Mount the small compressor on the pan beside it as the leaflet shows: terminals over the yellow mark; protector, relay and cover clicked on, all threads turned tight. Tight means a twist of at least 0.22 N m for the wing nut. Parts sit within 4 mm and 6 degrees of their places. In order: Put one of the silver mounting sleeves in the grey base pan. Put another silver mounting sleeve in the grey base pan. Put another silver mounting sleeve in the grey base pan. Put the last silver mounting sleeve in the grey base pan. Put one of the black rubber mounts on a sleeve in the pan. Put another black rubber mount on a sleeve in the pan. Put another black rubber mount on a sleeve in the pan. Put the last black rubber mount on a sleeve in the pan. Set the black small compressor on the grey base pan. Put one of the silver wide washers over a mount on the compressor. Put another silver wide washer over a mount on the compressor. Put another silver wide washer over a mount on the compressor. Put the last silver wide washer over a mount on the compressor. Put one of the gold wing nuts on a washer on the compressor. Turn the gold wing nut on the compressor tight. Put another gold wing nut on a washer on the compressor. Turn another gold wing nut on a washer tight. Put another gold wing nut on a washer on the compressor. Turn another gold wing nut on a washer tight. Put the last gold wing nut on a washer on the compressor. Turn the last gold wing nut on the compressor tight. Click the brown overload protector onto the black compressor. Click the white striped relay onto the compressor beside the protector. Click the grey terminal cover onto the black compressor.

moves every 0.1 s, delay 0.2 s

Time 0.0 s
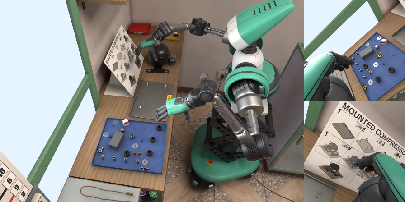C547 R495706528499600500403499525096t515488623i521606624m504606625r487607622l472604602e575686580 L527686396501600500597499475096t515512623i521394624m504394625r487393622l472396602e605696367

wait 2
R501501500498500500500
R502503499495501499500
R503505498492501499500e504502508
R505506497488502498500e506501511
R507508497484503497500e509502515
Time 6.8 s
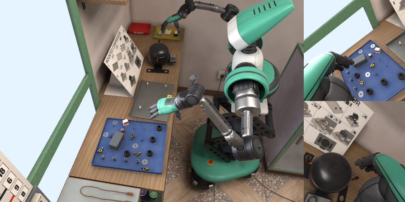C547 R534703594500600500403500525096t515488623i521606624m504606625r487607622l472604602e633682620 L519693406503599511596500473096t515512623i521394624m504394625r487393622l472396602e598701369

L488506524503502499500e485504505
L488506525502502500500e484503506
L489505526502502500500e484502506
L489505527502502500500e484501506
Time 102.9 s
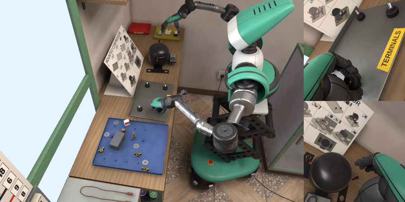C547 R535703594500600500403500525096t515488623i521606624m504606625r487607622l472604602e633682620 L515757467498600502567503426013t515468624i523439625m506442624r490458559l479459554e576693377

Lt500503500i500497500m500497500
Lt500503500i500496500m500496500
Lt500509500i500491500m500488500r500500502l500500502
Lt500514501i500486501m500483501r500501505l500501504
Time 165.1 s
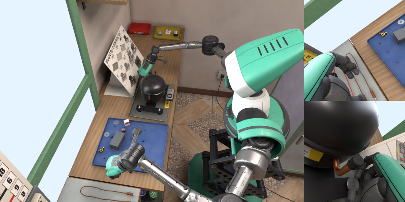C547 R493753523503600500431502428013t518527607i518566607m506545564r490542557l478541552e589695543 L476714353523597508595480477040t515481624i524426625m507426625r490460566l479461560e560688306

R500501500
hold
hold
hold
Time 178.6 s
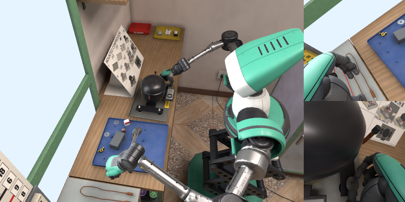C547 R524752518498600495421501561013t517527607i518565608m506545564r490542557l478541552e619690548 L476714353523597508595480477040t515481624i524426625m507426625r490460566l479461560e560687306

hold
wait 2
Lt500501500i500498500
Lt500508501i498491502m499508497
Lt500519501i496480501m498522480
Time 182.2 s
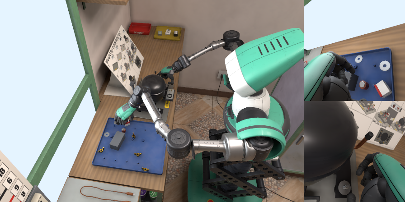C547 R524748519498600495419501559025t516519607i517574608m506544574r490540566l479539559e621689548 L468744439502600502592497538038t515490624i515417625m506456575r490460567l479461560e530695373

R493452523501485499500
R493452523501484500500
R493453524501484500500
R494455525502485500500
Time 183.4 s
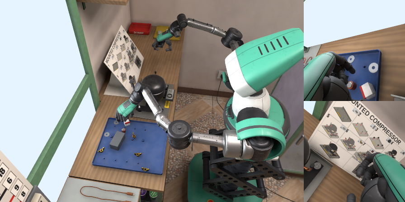C547 R518704542500600499401500513025t516519607i517574608m506544574r490540566l478539559e621686548 L467748447500600500590500544038t515490624i515417625m506456575r490460567l479461560e531696382

hold
L500500499
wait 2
L500500500
hold
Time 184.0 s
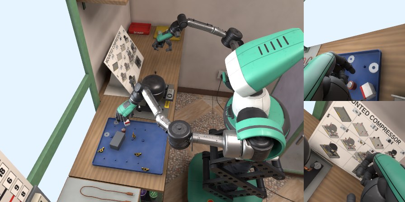C547 R518704541500600499401500513025t516519607i517574608m506544574r490540566l478539559e621686548 L467748447500600500590500544038t515490624i515417625m506456575r490460567l479461560e531696382

hold
R500499500 L503506502t500495500i500505500
L506512505
L505517505499501500500t500495500i500505500
L503516503t500496500i500505500
L501513500t500496500i500505500
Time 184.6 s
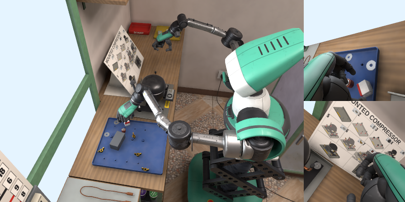C547 R518704541500600499401500513025t516519607i517574608m506544574r490540566l478539559e621686548 L468751447500600500590500544033t515487624i515421626m506456575r490460567l479461560e532697382

L501509500i500505500
L500505499t500496500i500505500
Lt500496500i500505500
Lt500496500i500506500
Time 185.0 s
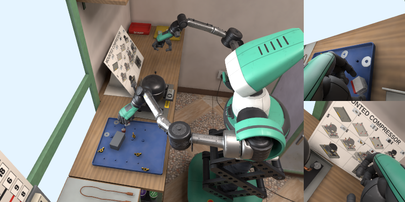C547 R518704541500600499401500513025t516519607i517574608m506544574r490540566l478539559e621686548 L469756448500600499590500543026t515482624i515426626m506456574r490460567l479461560e532700383

Lt500496500i500506500
Lt500495500i500506500
Lt500495500i500506500
Lt500495500i500506500
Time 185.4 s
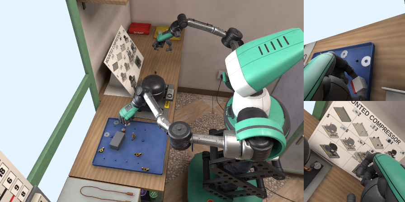C547 R518704541500600499401500513025t516519607i517574608m506544574r490540566l478539559e621686548 L469756448500600500590500543021t515480624i515432626m506456574r490460567l479461560e532700383

Lt500494500i500502500
L500501500t500499499i500503499
Lt501486497i502515495m500500498r500500498l500500498
Lt503473492i505527489m500500497r500500497l501500497
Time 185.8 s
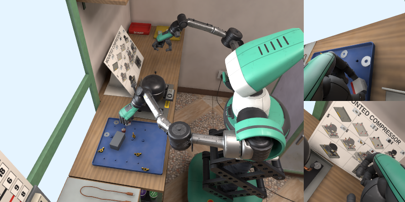C547 R518704541500600499401500513025t516519607i517574608m506544574r490540566l478539559e621686548 L469756448500600500590500543016t515477625i515437626m506456575r490460567l479461560e532700383

L504494498500498500500t504464487i507534483
R500500500 L512484494500495500500m500500497r500500497l501499497
L525478487500490500500t504464486i507533483m500500497r500500497
L538479480500486500500m500500497r500500497l500500498e495494476
L547486476500482500500m500500497r500500497l500500498e496496474
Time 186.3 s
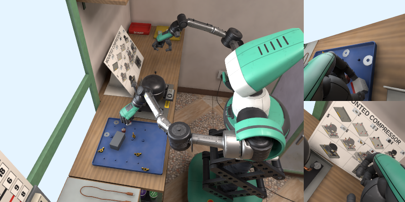C547 R518704542500600499401500513025t516519607i517574608m506544574r490540566l478539559e621686548 L471754447500600499589500546013t515475624i515439625m506456572r490460563l479461557e532699382

L550493474500481499500e496492477
L551501474500481499500t503465486m500500497r500500497l500499498e496488480
L551505473499481499500e497483482
L544513477499483498500i507534483m500500497r500499498l500499498e498484489
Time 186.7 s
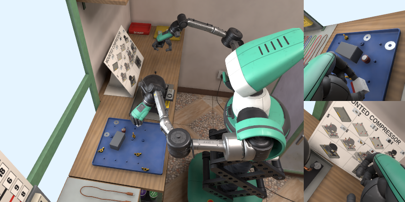C547 R518704541500600499401500513025t516519607i517574608m506544574r490540566l478539559e621686548 L488748438499600500577500564013t515475624i515439625m506456568r490460560l479460554e530697372

L530521484499488498500e499487496
L516522491500493498500m500500497r499499499l500499498e500492500
L507513496
L502503499m500499498r499499499l500499499
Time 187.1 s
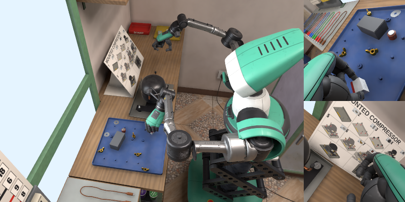C547 R518704541500600499401500513025t516519607i517574608m506544574r490540566l478539559e621686548 L505753429499600500561501579013t515475624i515439625m506456565r491459558l479459552e529692366

hold
hold
Lt503473491i505527488r500499499
Lt501491498i502510497r500499500
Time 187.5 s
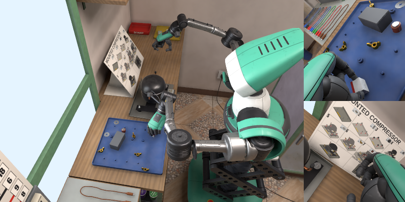C547 R518704541500600499401500513025t516519607i517574608m506544574r490540566l478539559e621686548 L506756428500600500559500581013t515475624i515439626m506455562r490458557l478458551e529691366

Lt500501500i500499500r500501500
Lt500501500i499499500r500501501
Lt500501500i499498500
Lt500502500i499498500
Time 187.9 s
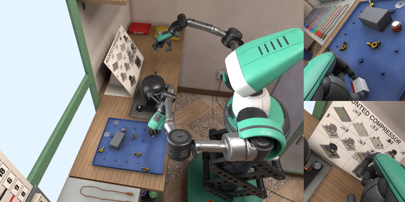C547 R518704541500600499401500513025t516519607i517574608m506544574r490540566l478539559e621686548 L506756428501600500559500581015t515476624i516438626m506455562r490458556l478458551e529691366

Lt500504500i500493500m500500502r500500501l500501501
Lt500505500i500492500m500502504r500500503l501502503
Lt500501500i500494500m500501508r500501503l501502506
Lt500498500m500500506r500501507l500500504
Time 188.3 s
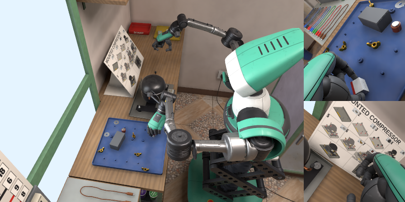C547 R518704541500600499401500513025t516519607i517574608m506544574r490540566l478539559e621686548 L506756429501600500559500581019t515479624i515434626m506455563r490459557l478458551e529691366

L499498500m500500506l500501502
L497487501499502500500m500500502l500500502e500483502
L494475503499504501500t500499500m500500502r500500502e500475502
L486475507499510501500m500500502e501476502
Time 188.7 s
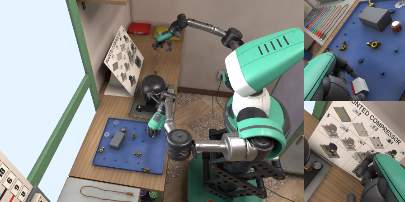C547 R518704541500600499401500513025t516519607i517574608m506544574r490540566l478539559e621686548 L506756429501600500559500581023t515480624i515428626m506456570r490460562l478460556e529691366

L479484510499515501500r500500501l500500502e501486501
L473491511499518502500m500500502e501490501
L472495511499519503500e501493500
L472496512499520503500e501495499
